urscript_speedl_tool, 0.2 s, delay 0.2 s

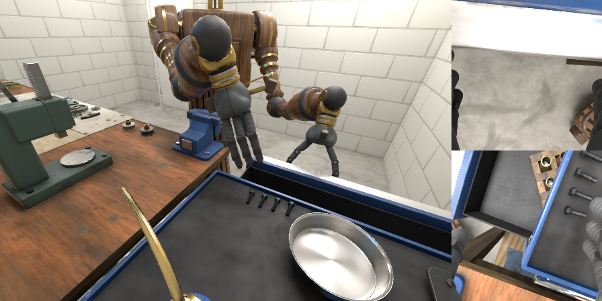R 60 234 427, 37 93 -3, -7 0 -100, 116, tips 0 -67 145, 23 66 147, 0 66 147, -23 66 147. L 294 389 546, -20 91 -37, -88 0 48, 126, tips 0 76 145, 23 -74 146, 0 -74 147, -23 -74 147. Camera 1299, 2 51 86, 100 -3 0

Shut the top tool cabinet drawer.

speedl(in_tool([0.000, 0.000, 0.000, 0.00, 0.00, 0.00]), a=5) # right
rq_move(22) # right
set_thumb([0.000, 0.000, 0.000]) # right
set_index([0.000, 0.000, 0.000]) # right
set_middle([0.000, 0.000, 0.000]) # right
set_ring([0.000, 0.000, 0.000]) # right
speedl(in_tool([0.158, 0.001, 0.072, 0.00, 0.00, 0.00]), a=5) # left
rq_move(0) # left
set_thumb([0.000, 0.000, 0.000]) # left
set_index([0.000, 0.000, 0.000]) # left
set_middle([0.000, 0.000, 0.000]) # left
set_ring([0.000, 0.000, 0.000]) # left
